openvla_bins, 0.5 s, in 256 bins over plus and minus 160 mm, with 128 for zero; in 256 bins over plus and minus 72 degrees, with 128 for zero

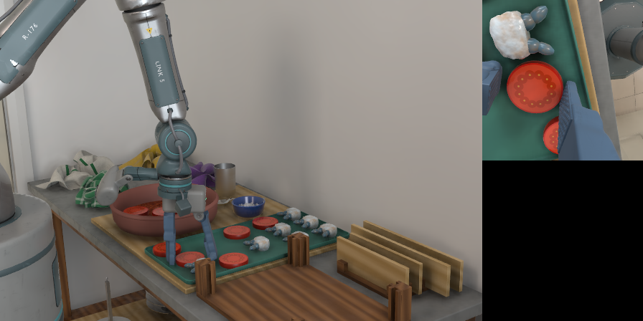R -133 194 1499, -3 96 28, -100 -3 -1, 65. Base. Camera 622, -4 -96 -28

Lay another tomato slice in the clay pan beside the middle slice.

128 128 128 128 128 128 148 128 128 128
